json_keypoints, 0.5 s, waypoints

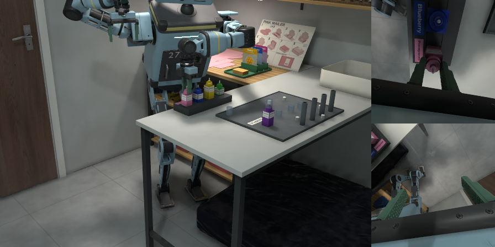R 268 -360 338, 0 0 -100, 0 -100 0, 110. L 435 -106 109, 0 0 -100, 96 28 0, 29. Base. Camera 2190 -705 736, -87 29 -40, 32 95 0
{"right": {"points": [268.0, -360.1, 458.4, 268.3, -295.0, 338.4, 268.2, -425.0, 338.4]}, "left": {"points": [435.0, -105.8, 228.8, 458.6, -99.0, 108.8, 411.6, -112.5, 108.7]}, "base": [0.0, 0.0, 0.000]}

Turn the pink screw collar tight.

{"right": {"points": [268.0, -359.9, 458.4, 268.3, -294.9, 338.4, 268.2, -424.9, 338.4]}, "left": {"points": [434.2, -105.2, 227.8, 464.9, -96.7, 108.0, 404.6, -114.3, 107.7]}}
